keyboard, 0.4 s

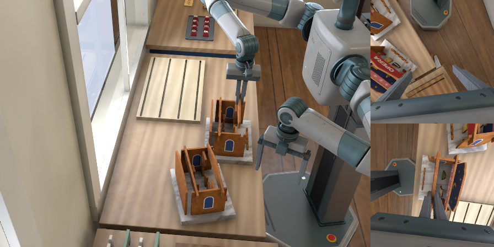R 248 1125 1450, 0 100 0, -100 0 8, 7. L 332 1086 1020, 0 100 0, 89 0 -46, 128. Base. Camera 1343, 2 65 76, 100 -3 0

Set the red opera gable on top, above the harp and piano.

R> d7 f15 s7 x7
